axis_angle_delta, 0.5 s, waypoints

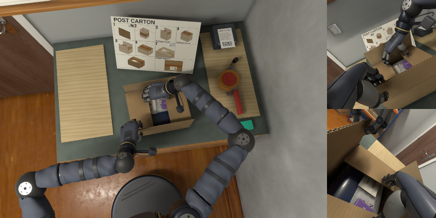R 544 -352 949, 7 -2 -100, 37 93 0, 96, tips 15 -10 123, 21 106 124, 4 106 125, -13 107 122, -28 105 102. L 431 -216 1023, 5 -27 -96, -95 28 -13, 17, tips 15 -31 124, 21 -63 125, 4 -63 125, -12 -62 122, -28 -64 109. Base. Camera 263 -237 2034, 20 -11 -97, -45 -89 0

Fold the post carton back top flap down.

right position: 0.0 0.0 -0.3; rotation: -0.03 0.97 0.24 0.2; thumb: 0.0 0.2 0.1; index: 0.0 0.0 0.0; middle: 0.0 0.0 0.0; ring: 0.0 0.0 0.0; little: 0.0 0.0 0.0
left position: 0.1 0.0 0.0; rotation: 0.85 0.43 -0.31 0.1; gripper: 0.2; thumb: 0.0 -0.8 0.0; index: 0.0 0.9 0.0; middle: 0.0 0.9 0.0; ring: 0.0 1.1 0.0; little: 0.0 1.1 0.0
base: 0.0 0.0 0.0
